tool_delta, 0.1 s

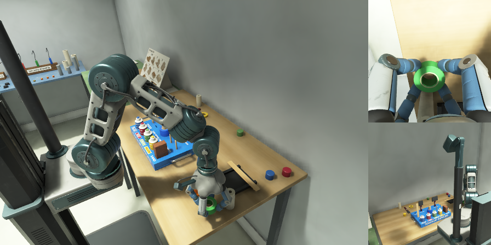R 31 626 472, 0 100 0, 37 0 93, 49, tips 0 -34 157, 33 0 157, 0 34 157, -34 0 157. Base. Camera 676, -4 53 85, 100 8 0

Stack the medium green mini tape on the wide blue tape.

R500500494500500500485t500513496i478500491m500478491r522500491 B500500500
